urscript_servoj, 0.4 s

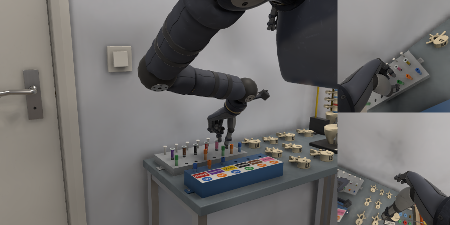R joints 91 50 -63 114 69 -96 57, 529 -205 438, 0 0 -100, 100 0 0, 96, tips 15 -12 123, 21 106 124, 4 106 125, -13 107 122, -28 104 102. L joints 59 12 -93 85 19 -79 95, 550 -10 56, 5 1 -100, -98 -17 -6, 11, tips 15 -29 125, 15 -65 126, 7 -44 74, -10 -40 66, -21 -39 59. Torso joints 751. Camera -328 466 367, 93 -30 -21, -31 -95 -2
servoj([1.5945, 0.8809, -1.1078, 1.9820, 1.2052, -1.6834, 0.9895]) # right
rq_move(0) # right
set_thumb([0.015, -0.012, 0.123]) # right
set_index([0.021, 0.106, 0.124]) # right
set_middle([0.004, 0.106, 0.125]) # right
set_ring([-0.013, 0.107, 0.122]) # right
set_little([-0.028, 0.104, 0.102]) # right
servoj([1.0332, 0.2125, -1.6307, 1.4883, 0.3368, -1.3839, 1.6568]) # left
rq_move(226) # left
set_thumb([0.015, -0.029, 0.125]) # left
set_index([0.015, -0.065, 0.126]) # left
set_middle([0.007, -0.044, 0.074]) # left
set_ring([-0.010, -0.040, 0.066]) # left
set_little([-0.021, -0.039, 0.059]) # left
set_torso([0.751])

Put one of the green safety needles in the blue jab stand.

servoj([1.0102, 0.2027, -1.6380, 1.4514, 0.3147, -1.3550, 1.6624]) # left
rq_move(227) # left
set_thumb([0.015, -0.028, 0.125]) # left
set_middle([0.006, -0.044, 0.074]) # left
set_ring([-0.010, -0.041, 0.066]) # left
